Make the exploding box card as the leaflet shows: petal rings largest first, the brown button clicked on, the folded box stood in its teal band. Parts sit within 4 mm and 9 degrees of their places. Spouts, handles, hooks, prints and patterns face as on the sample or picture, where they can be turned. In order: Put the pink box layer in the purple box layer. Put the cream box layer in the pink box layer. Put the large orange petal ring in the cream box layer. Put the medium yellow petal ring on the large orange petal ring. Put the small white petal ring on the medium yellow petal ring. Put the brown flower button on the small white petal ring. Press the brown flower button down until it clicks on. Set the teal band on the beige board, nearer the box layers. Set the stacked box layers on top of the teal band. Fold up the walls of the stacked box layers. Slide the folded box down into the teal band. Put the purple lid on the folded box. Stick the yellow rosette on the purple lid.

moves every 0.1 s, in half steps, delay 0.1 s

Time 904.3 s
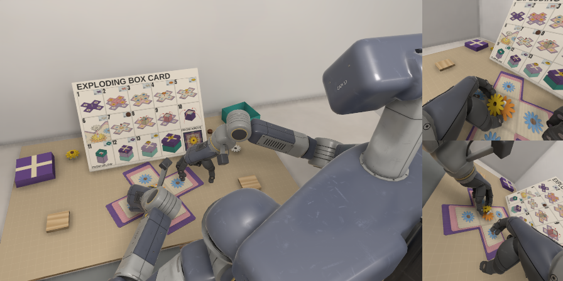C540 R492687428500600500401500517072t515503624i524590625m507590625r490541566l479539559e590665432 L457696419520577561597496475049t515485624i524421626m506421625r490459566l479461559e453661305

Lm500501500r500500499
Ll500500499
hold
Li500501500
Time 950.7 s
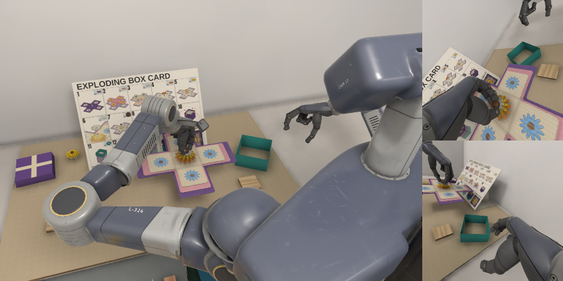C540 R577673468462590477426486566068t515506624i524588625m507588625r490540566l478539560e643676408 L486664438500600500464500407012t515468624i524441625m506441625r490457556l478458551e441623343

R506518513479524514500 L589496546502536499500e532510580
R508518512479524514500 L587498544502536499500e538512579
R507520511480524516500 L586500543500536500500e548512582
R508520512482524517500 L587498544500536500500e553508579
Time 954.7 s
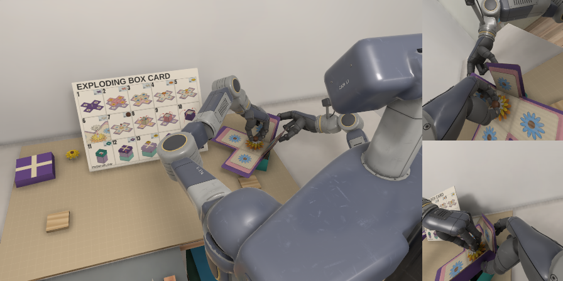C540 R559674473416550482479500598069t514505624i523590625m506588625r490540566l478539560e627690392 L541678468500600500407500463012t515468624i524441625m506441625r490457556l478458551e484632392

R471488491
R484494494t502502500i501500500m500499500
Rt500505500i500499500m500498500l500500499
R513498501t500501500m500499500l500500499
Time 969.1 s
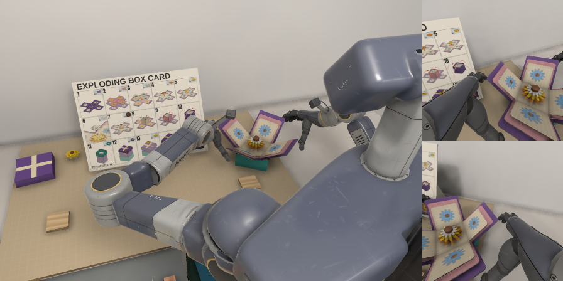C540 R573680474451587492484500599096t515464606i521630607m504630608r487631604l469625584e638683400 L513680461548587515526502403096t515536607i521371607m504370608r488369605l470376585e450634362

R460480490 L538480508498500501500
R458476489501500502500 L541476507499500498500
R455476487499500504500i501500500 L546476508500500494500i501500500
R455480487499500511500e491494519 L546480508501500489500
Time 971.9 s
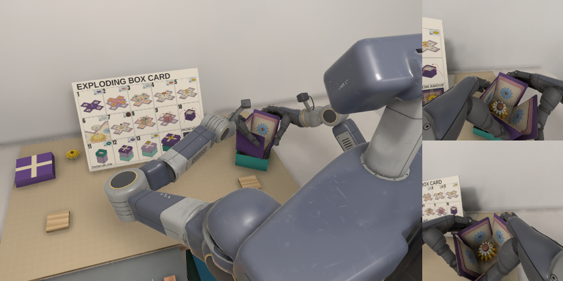C540 R549671469429570489484500599096t515464606i521630607m504630608r487631604l469625584e631685403 L536671466570569519526500403096t516513623i521393624m504393626r488392621l472395602e457640370

Rt501503504i500496505m500498502r500499501 Lt500496501
Rt501509508i500489511m500492507r500495505l500498502 Lt500497501i500503501
Rt500517513i501484513m500483513r500491508l501493508 Lt500497501
Rt495521513i501483511m500482513r500482513l501489512 Lt500498501
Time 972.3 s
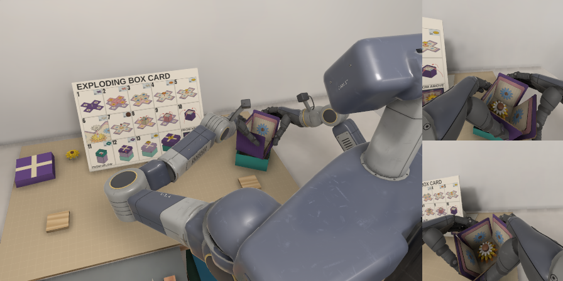C540 R549671469429570489484500599096t516469612i521624614m504625613r487628607l470623585e631685403 L536671466570569519526500403096t516511623i521397625m504394626r488393622l472396602e457640370

Rt499515509m500489508r500486510l501486513 Li500501500
Rt501510504i500489505m500491504l501490508 Li500499500
Rt504506502i499490504m500495502r500492504
Rt503505502i499490504l501496503 Lt500498500i500497499
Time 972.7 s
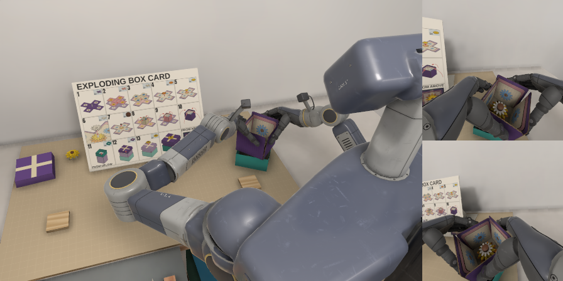C540 R549671469429570489485500599096t514486622i521612622m504609624r487612619l471609599e631685403 L536671466570569519526500403096t515512623i521398625m504394626r488393622l472396602e457640370

Rt504504502i499490504l501496503
Rt502504501i500490503 Lt501498501i500497499
Ri500490503
Rt500502501
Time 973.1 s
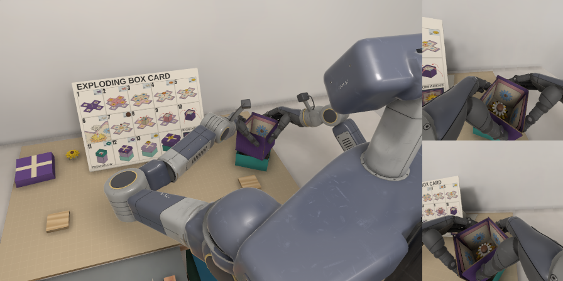C540 R549671470429570489485500599096t517489623i521605624m504607625r487607621l472605602e631685403 L536671466570569519526500403096t514512623i521395624m504394626r488393622l472396602e457640369

R499494498499496502500t499502501i500494502 L501492498499496498500
R500488500497492505500 L501486496501492496500
R501490504497482511500t499502500i500495501 L500490494504484491500t502498501
R502496508496474516500t500501500 L501496489506476484500
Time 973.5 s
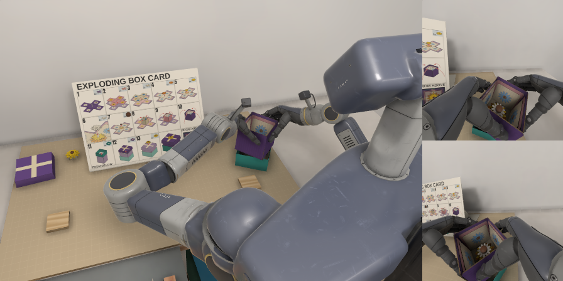C540 R549669470428567485480501598096t516489623i521603625m504607625r487607621l472604602e631685404 L536669466570568522530500405096t514513623i521394624m504394626r488393622l472396602e457641369

R503498512495472518500 L503498489507472481500e510562476
R503496512495474518500i500496501 L501498489508472483500t502496501e517564479
R502496508495480514500i500495501 L502498491509478487500e520558482
R501498504497486511500t499500500i500494502 L500498494506484490500
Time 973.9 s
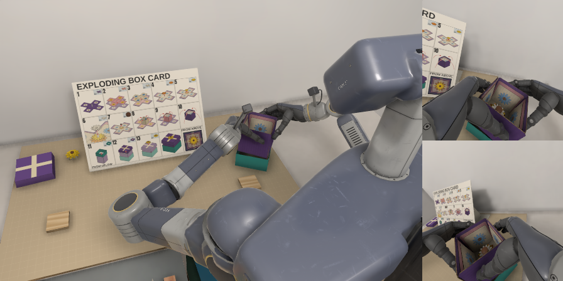C540 R550669472424557467461501592096t516489623i521601625m504607625r487607621l472604602e633683407 L536669465572557539548500412096t516513623i521393624m504394626r488393622l472396602e459653365

R501498502498490507500i500493502 L501500496503490495500i500501501
Rt500501500 L501498496503494497500t501498501
Rt500499500i501495501 Lt501496502
L499500498i501502501
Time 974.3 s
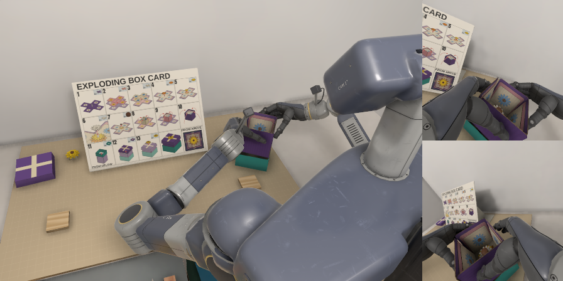C540 R550669473424553462455500589096t515488623i521598626m504607625r487607621l472604602e633682409 L536669464571553546554500416096t516514622i521394624m504394626r488393622l472396602e462660362

hold
hold
hold
R495496497506498490500 L496506499504500491500t501494502
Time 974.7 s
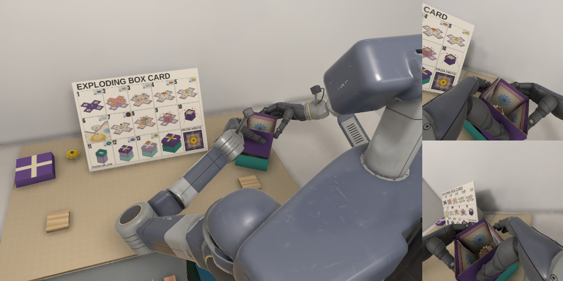C540 R550669473424553462456500590096t515487623i521598626m504607625r487607621l472604602e633682409 L536669464571553546554500416096t515514622i522394624m504394626r488393622l472396602e462660362

R491494498509498481500 L491512498509500481500
R487494497513498478500 L487514499512498476500
R486494495513498478500e510474530 L489514499513498478500i499501501
R486498494508498485500i500496501e508480521 L489512497508498485500t501494501
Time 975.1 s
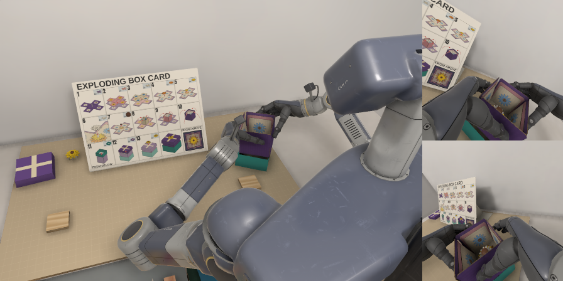C540 R548668473432565466455500589096t515487623i521598626m504607625r487607621l472604602e634679413 L535671465578540549554498416096t515513623i522395624m504394626r488393622l472396602e464667356

R487502491504500493500 L490508494504500493500
R487502489501500498500 L487502491500500500500i500502501
R486502487499500502500 L487500491497500503500t501494502i500503501
R493506491496500507500 L492498494496500507500t501494502i500502501
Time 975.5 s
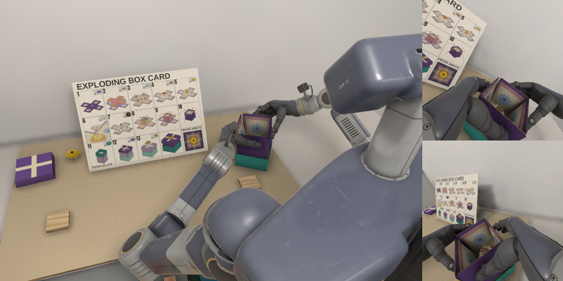C540 R546669472436569467454500589096t515487623i521599626m504607625r487607621l472604602e635676416 L532672464579535550554498416096t515512623i521394624m504394626r488393622l472396602e465671351

R501510498494500510500 L499500498494500510500t501494502i500501500e488478518
R506512500493500512500i500496501 L507500502493500512500t502494502
R509514502493500512500 L509502504493500512500i500500499
R509516502494500510500 L507506502495500512500
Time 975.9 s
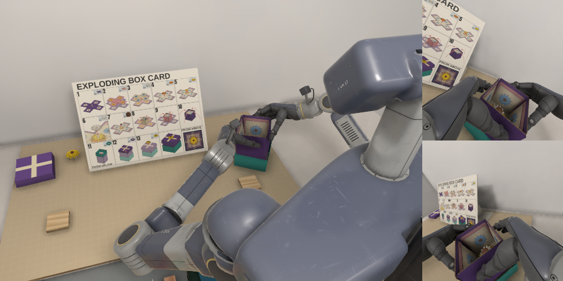C540 R546671472430562464455500589096t515487623i521599626m504607625r487607621l472604602e633679413 L532673464576543548554499416096t515512623i521398625m504394626r488393622l472396602e462667354

R506520500496498507500 L507510502494500510500i500496499
R504522499497498505500 L504518501i501495498
R503522497 L504520499i501495498
R501514496 L504514499
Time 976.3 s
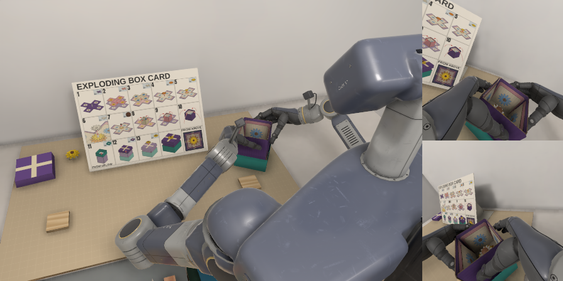C540 R547675473428558462454501589096t515487623i521600626m504607625r487607621l472604602e632682409 L533676464574548547554499416096t515512623i521396625m504394626r488393622l472396602e463665357

Ri500496500 Li500495498
hold
Ri500497501
Ri500494502
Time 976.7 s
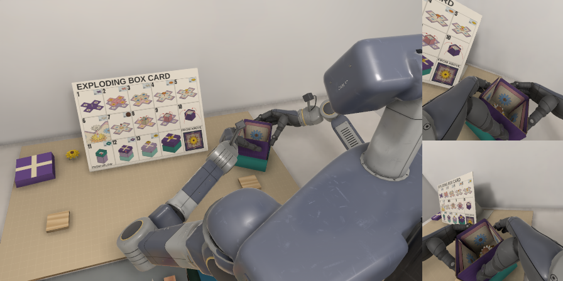C540 R547677473428558462454501589096t515487623i520600625m504607625r487607621l472604602e632683408 L534678464574548547554499416096t515512623i521394624m504394626r488393622l472396602e464667356

L499498498t502496501i501497499
R499500498i501494501 Li501497499
R501510498499500502500 L502506499499498502500
R504522499495500505500 L504516501495498505500
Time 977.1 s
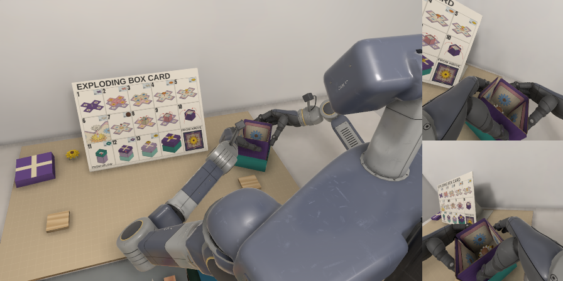C540 R547677473428558462454501589096t515487623i520599626m504607625r487607621l472604602e632683408 L534678464574549547554499416096t515512623i521391623m504394626r488393622l472396602e464667356

R503528497497500505500i501495501 L504522501497500505500t501495501i501501500e502496508
R501526496i501494501 L502524499
R499524496i501494502 L499524498t501494501i500502501
R498524494i500493502 L499522496t501493502i500505502
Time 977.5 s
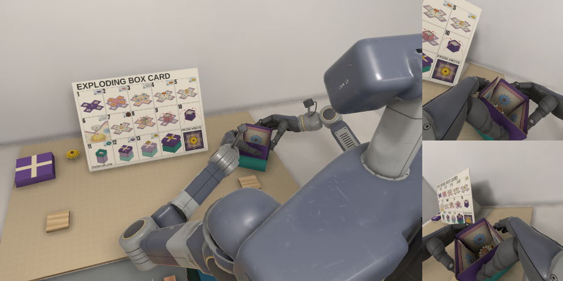C540 R548683473426555462455501589096t515487623i521598626m504607625r487607621l472604602e630685405 L534683465572551546554499416096t515513622i522391623m504394626r488393622l472396602e464667357

R498514494i500494501 L499514498t501494501i500505502
R501504498 L497504497t501496501i500503501
R514500505i500495501 L483498490
R528498513 L469496484t501496501i499501500
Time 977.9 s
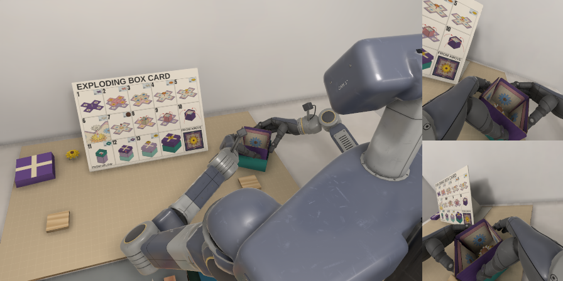C540 R548685473426555462454501589096t515487623i521597626m504607625r487607621l472604602e629686403 L534686464572551546554499416096t515511623i522395624m504394626r488393622l472396602e465669355

R541496520i500497501e518486514 L458494474i499500500
R548492524i500505499 L452492470498502501500t500502500i500499500
R550488524503498495500i500510497 L450486470496504507500t499504500i500499500e447446481
R546482525505494488500i500511497 L453478473492508515500e441420496
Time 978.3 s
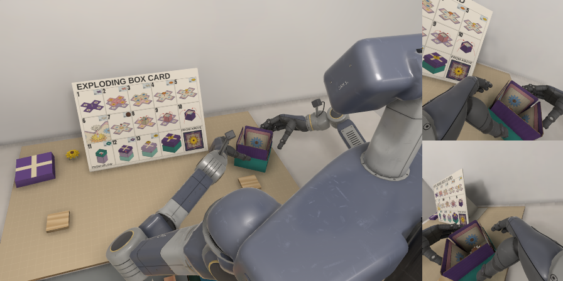C540 R557684478426555461454501589096t515487623i521597627m504607625r487607621l472604602e633683405 L524684459572552545554499416096t516509624i521394624m504394626r488393622l472396602e460666349

R541472520511490480500 L461472478487512522500t499502500e443394512
R533462516516488475500 L470464481485516527500
R530460512517486472500 L472462483485518529500
R528460511520486474500 L475460484486518531500
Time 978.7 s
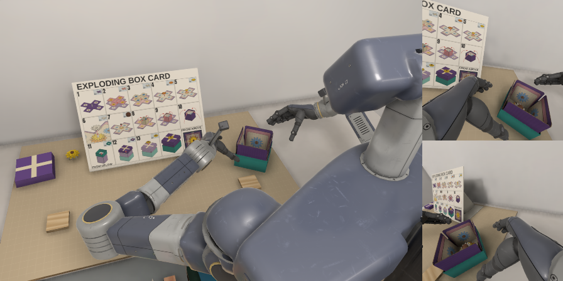C540 R566678482439569462448501585096t515487623i521606624m504607625r487607621l472604602e638676413 L515679454565568533546499411096t515512623i521394624m504394626r488393622l472396602e448645350

R526462512518486476500 L475462486488516530500
R524466510517488479500 L477466486489516528500e497408513
R519474507514492482500 L482474486491512521500e502430506
R511482503509494487500 L487480491494508514500
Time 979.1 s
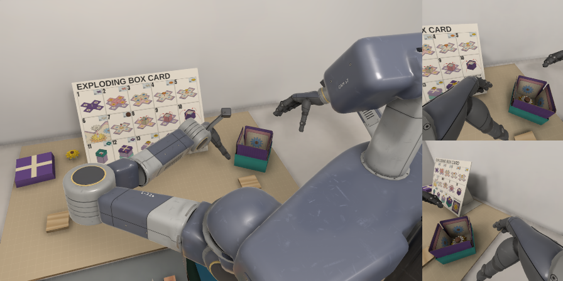C540 R573671485456583467440500580096t515487623i521606624m504607625r487607621l472604602e642667420 L510672451552583519535500406096t515512623i521394624m504394626r488393622l472396602e445621354

R506488500505496495500 L494490493496506509500
R504492501503498497500 L496494495
L499498496
R499498496 L499496498500500500500
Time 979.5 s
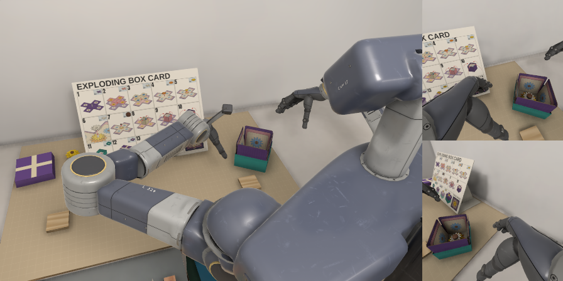C540 R574670486461587469438500578096t515487623i521606624m504607625r487607621l472604602e644664423 L508670450548587516532500405096t515512623i521394624m504394626r488393622l472396602e445615354

hold
hold
hold
hold
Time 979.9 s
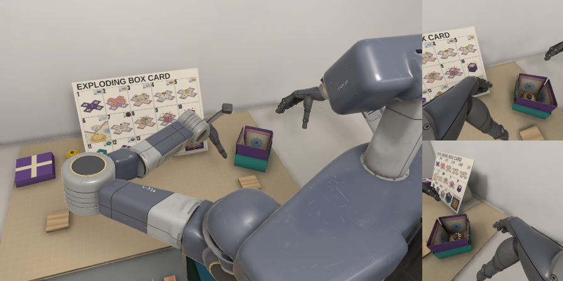C540 R574670486461587469438500578096t515487623i521606624m504607625r487607621l472604602e644664423 L508670450547587516532500405096t515512623i521394624m504394626r488393622l472396602e445615354

L499500496
hold
hold
hold
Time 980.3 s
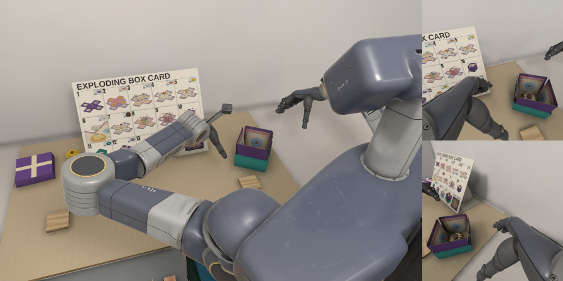C540 R574670486461587469438500578096t515487623i521606624m504607625r487607621l472604602e644664423 L508670450548587516532500405096t515512623i521394624m504394626r488393622l472396602e445615354

hold
hold
hold
hold
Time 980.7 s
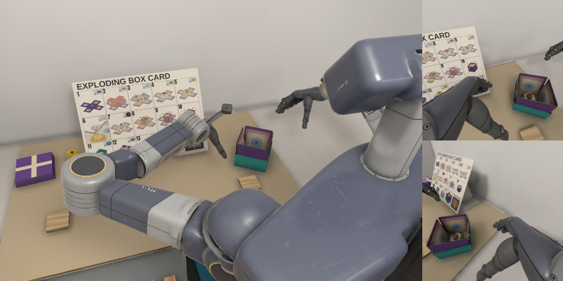C540 R574670486461587469438500578096t515487623i521606624m504607625r487607621l472604602e644664423 L508670450548587516532500405096t515512623i521394624m504394626r488393622l472396602e445615354

hold
hold
hold
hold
